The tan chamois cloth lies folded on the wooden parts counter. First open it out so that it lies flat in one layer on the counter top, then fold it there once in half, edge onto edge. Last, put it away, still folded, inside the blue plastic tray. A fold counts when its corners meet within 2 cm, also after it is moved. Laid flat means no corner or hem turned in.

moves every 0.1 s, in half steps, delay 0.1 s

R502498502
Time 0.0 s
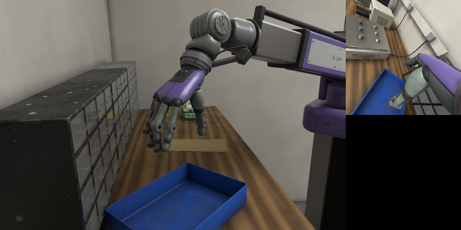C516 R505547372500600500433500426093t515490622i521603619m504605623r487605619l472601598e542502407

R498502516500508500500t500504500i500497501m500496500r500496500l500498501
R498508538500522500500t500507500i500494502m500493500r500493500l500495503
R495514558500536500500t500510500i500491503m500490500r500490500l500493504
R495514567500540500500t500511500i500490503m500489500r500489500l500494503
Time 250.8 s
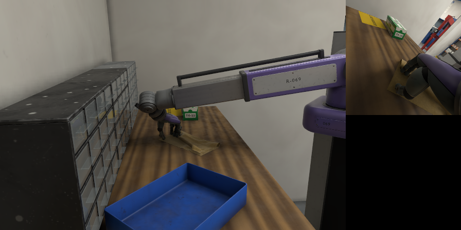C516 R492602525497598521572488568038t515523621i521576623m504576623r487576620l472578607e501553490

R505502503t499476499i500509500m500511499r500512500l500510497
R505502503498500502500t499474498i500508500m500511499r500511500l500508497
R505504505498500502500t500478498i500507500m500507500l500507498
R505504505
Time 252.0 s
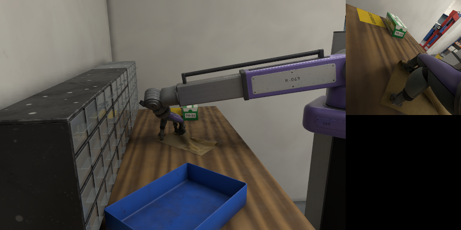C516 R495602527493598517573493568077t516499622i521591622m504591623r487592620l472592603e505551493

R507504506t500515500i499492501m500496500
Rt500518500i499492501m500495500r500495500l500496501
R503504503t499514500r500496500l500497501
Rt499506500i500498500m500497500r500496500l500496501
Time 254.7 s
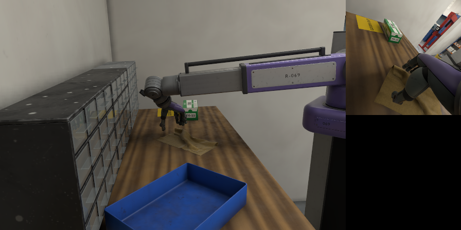C516 R496590525493598517573493568072t515504622i521591622m504591623r487592619l472591603e507541491

R513510515493504494500t500510500i500491501m500491500r500489500l501492503
R515510516495504495500t500510500i500489500m500489500r500489500l501490503
R515510516493504492500t500508500m500489500r500489500l500489502
R515510514493504494500i500493500m500489500r500489500l500489502
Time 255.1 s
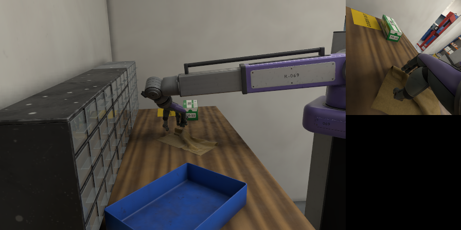C516 R499593528497599513575493566051t515514622i521580623m504581623r487580619l473582606e507542495

R513508513493504494500t500504500i500493500m500489500r500489500l500489501
R515508514495504495500t500505500i500491500m500494500r500496500
R515508516495504493500t500507500m500494500r500496500
R513508513495502495500t500508500i500495500
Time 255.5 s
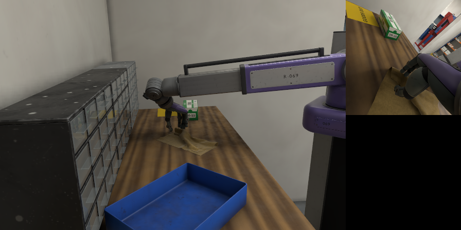C516 R501594530501600509576493565037t515519622i521572623m504570623r487569619l473570608e507544499

R508506508497502497500t500502499i500497499m500497499r500498500
Rt500506498i500493499m500495499r500494500l500495500
Rt500502500i500499500m500500499r500500501l500501500
Rt500504499i500499500m500499500r500498500l500498500
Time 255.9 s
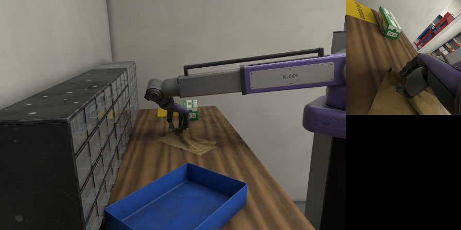C516 R503596532503600507577493564023t515526621i521565622m504565622r487565619l472567608e507545502

Rt500508499i500498500m500499500r500497500l500496500
Rt500501500i500502500m500501500r500502500l500501500
Rm500502500r500503500l500503500
hold
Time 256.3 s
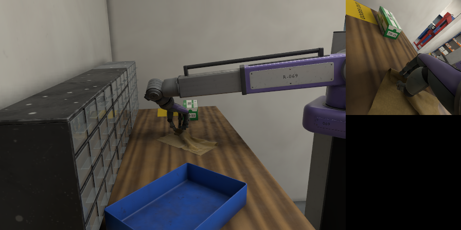C516 R503596532503600507577493564019t515531621i521565623m504565622r487565620l472566608e507545502

Rt500498501
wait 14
R502506500501500496500
R504514501502500492500
R506522501502498492500
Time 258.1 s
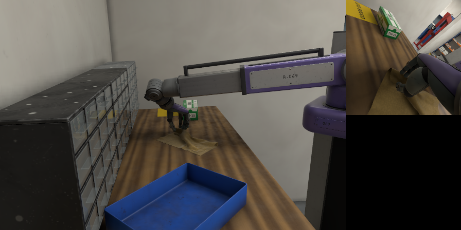C516 R503596532504600507577492564024t515528622i521567623m504567622r487568620l472569608e507545502

R506522501503498495500
R506518501
R502514500500500500500
R504508501497500503500
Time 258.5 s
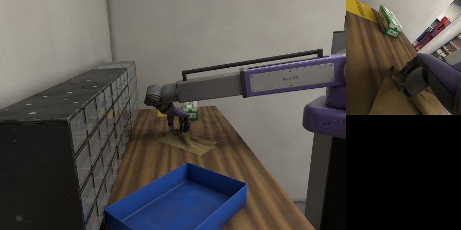C516 R504600533508599509576488564024t515528622i521567623m504567622r487568619l472569608e506550502

R505504503495500505500
R509500504494500507500
R509500506495500505500
R505500503497500503500m500500501
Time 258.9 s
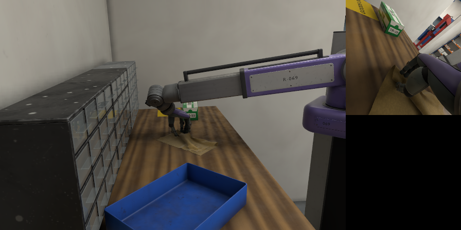C516 R505602533505600506576492565024t515528622i521567623m504567622r487568619l472569608e508550503

hold
R500498498
hold
hold
hold
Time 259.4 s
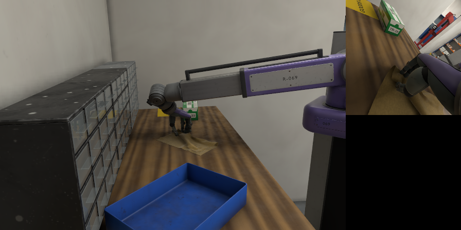C516 R505602533504600505576494565024t515528622i521567623m504567623r487568619l472569608e509550504

R502500500500500502500t500504500i500498500m500495500r500496500l500497500
R502500500497500503500t500505500i500496500m500494500r500495500l500495500
R504498501t500505500m500494500r500495500
Rt500505500i500496500m500494500r500495500l500495500
R504498501500500502500t500505500i500496500m500494500r500495500l500495500
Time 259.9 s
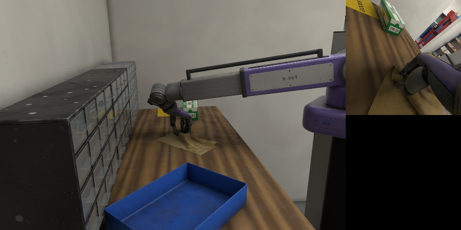C516 R505602534502600504576496565015t515533622i521564623m504561623r487563620l472565608e510549505

Rm500494500r500495500l500495500
R504498501498502502500t500505499i500496499m500493499r500495500l500494500
R502498500498502502500t500505500i500496499m500493499r500495500l500494499
R502498502498500502500m500494499r500495500l500494499
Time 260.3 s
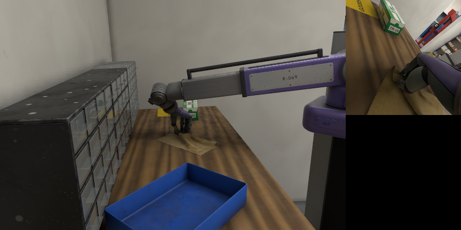C516 R506602534501600503576497564004t516538622i521559622m504554623r487557620l472558608e510549505

Rt499504500i500501500m500495500r500494500
R502498500500500502500t499505500m500496500r500494500l500499500
Rt499506500r500495500
Rt500507499i500501501l501497499
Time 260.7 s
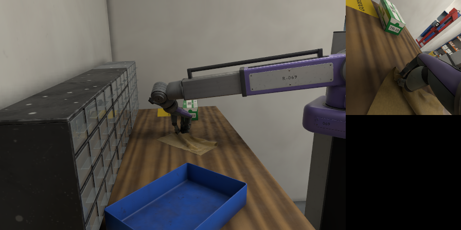C516 R506602534501600502576498565000t515540623i521559622m503550624r487551620l472554607e511548506

Rt500508499i500503501l501496499
Rt500508497m501495498r500501500l500498500
Rt501513494i500499499m501494497
Rt501517492i500494498m501493496r500500499l500499500
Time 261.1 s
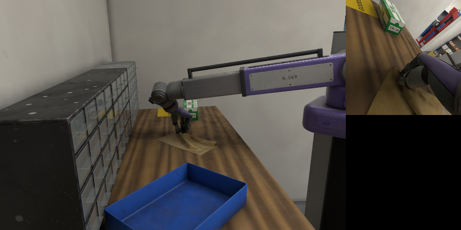C516 R506601534500600502577499564000t516543624i521562623m503551625r487549620l472551606e511548506

Ri500495499l500499500
Rt500513494r500499500
hold
Ri500495499
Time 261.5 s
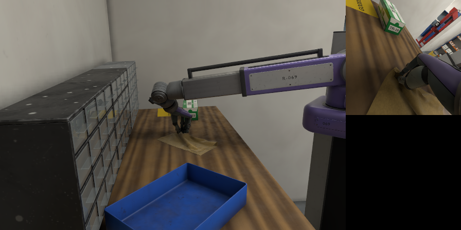C516 R506602534500600502577499564000t517546622i521561622m503551624r487549619l472550606e511548506

R502494500
R502482500
R504472501
R506466499
R508466500
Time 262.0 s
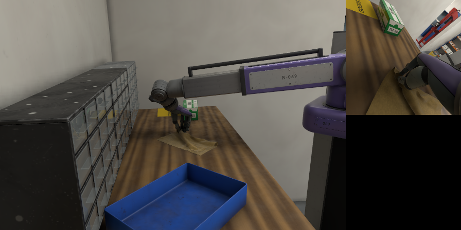C516 R506599534500600502576499564000t517546622i521560622m503550624r487548620l472550606e511546506

R508466502
R508474502
hold
hold
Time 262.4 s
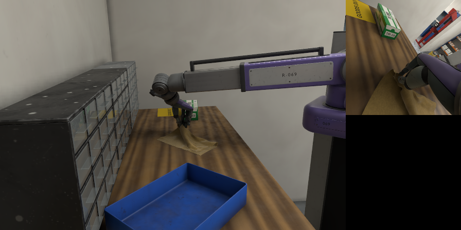C516 R507593535500600502577499564000t517546622i521560622m503550624r487548620l472550606e513541506

hold
R508498508500498498500
R517498516503498497500
R524500522503496495500
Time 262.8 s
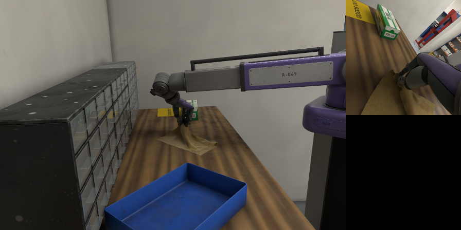C516 R508592536501600502576498565000t517546622i521560622m503550624r487548620l472550606e513541506

R526504522503496495500
R525508524504496493500
R524514522506496493500
R522520521505496495500
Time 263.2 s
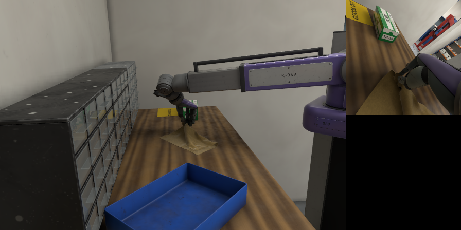C516 R513594540505600505574493567000t517546622i521560622m503550624r487548620l472550606e516542509

R520524519505496495500
R515526514
R510524508
R505514503
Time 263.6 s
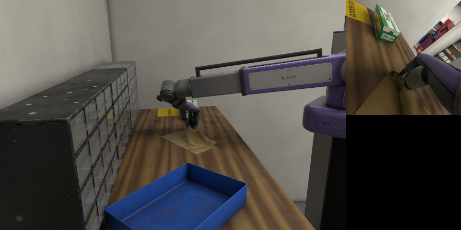C516 R517599544508599507573489568000t517546622i521560622m503550624r487548620l472550606e519547511

R502506500
hold
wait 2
Rt499509496i500497499m501496498r500502500l500502500
Rt498496499i500503500m501507500r500509501l498509502
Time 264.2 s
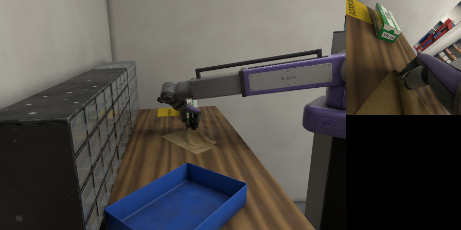C516 R517600544508599507573489568000t517546622i521560622m503550624r487548620l472550606e519549511

Rt498481500i500510501m501518500r499522501l499520502
Rt498476500i500512500m501520499r500520500l500520501
Rt498479501m500515500r501516499
Rt499489500i500505500m500508499l501508499
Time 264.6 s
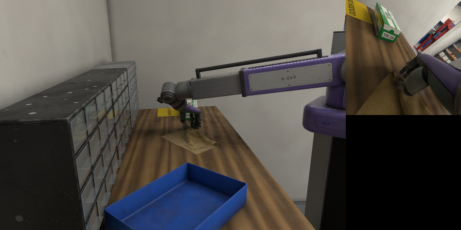C516 R517600544508599507573489568025t516529622i521570623m504568624r487568620l471569608e519549511

Rl501504499
Rt500499500
hold
Rl501499500
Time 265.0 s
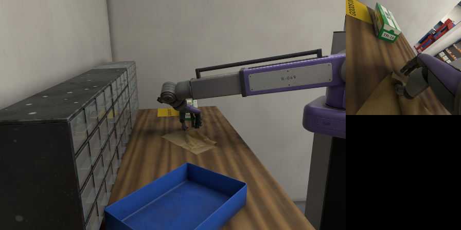C516 R517600544508599507573489568036t515522622i521573623m504573623r488573620l472575607e519549511

hold
R502496500
R504494501
R504492501
R502488500
R502480500
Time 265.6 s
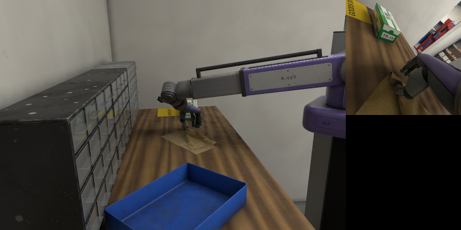C516 R518599544508599507573489568036t515522622i521573623m504573623r488573620l473574607e520549511

R502472500
R502464500
R498466491
R491476475
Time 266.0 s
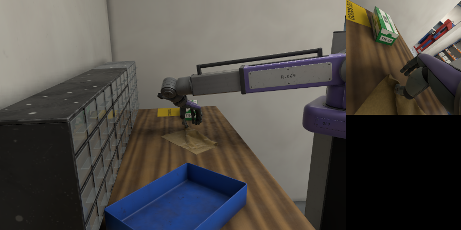C516 R518596544508599507573489568036t515522622i521573623m504573623r488573620l473574607e520545511

R485484464
R484488464
R488490473498500500500
hold
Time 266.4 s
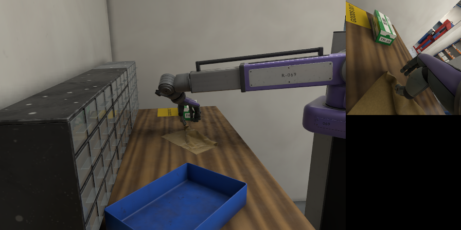C516 R516591540508599508573489568036t515522622i521573623m504573623r488573620l473574607e518541507

R499498494
hold
hold
R488506499500502500500
R473512500498504502500
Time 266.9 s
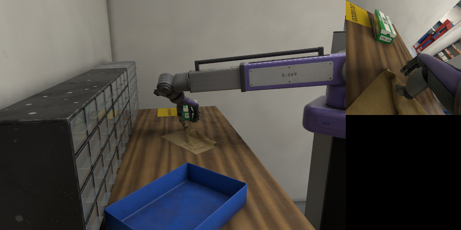C516 R514590537508599507573490568036t515522622i521573623m504573623r488573620l473574607e517541506

R461516500495506503500
R460516497495506503500
R462520498498506502500
R468524497498504502500
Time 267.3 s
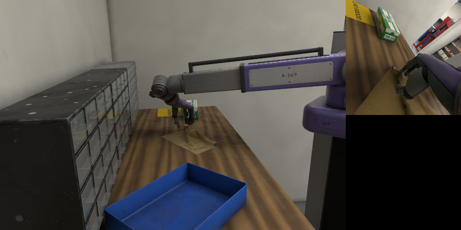C516 R508593537507600504575492566036t515522622i521573623m504573623r488573620l473574607e510543507

R480526500
R492524498
R500514500
hold
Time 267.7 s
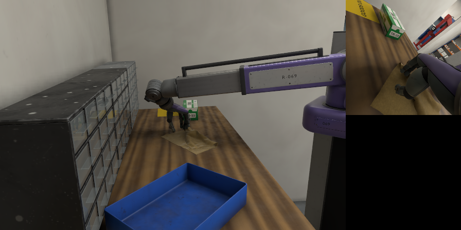C516 R503598537507600503576493565036t515522622i521573623m504573623r488573620l473574607e505547508

hold
hold
R500506498
R500514498500502500500
R500518498
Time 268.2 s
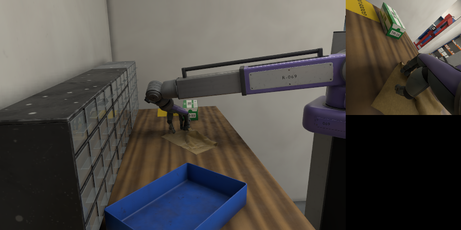C516 R503600537506600503576493565036t515522622i521573623m504573623r488573620l473574607e506548508

R500514498
R502508498
hold
R502504500
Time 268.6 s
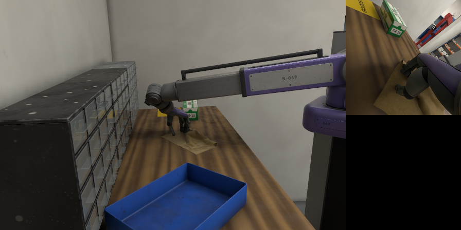C516 R503602537506600503577493564036t515523622i521573623m504573623r488573620l473574607e505550508

hold
hold
R504504501500500500500t500495500i500503500m500504500r500504500l500503500
Rt500491500i500507500m500507500r500508500l500506499
R505504503500500500500t500486500i500510500m500510500r500511500l500510498
